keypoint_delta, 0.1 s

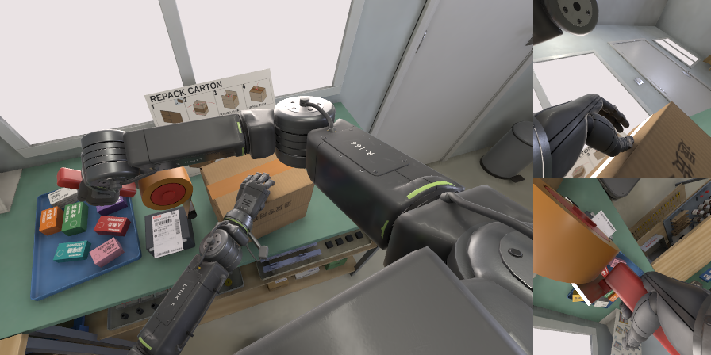R -340 434 323, -57 37 73, -23 78 -58, 2, tips -15 10 100, 14 25 73, 5 24 67, -7 18 64, -15 22 66. L 5 539 368, 34 59 73, -26 80 -53, 13, tips 13 -27 104, 18 -53 106, 4 -53 105, -10 -54 102, -24 -54 92. Base. Head -26 53. Camera 1573, 0 80 60, 100 0 0

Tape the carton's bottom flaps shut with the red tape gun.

R506444504496502494497494499t497505499i499499498m500500496r499500494l507499494 L500505501492519486505483511t498523501i500499500m500499500r500500500l499499500 B500500500
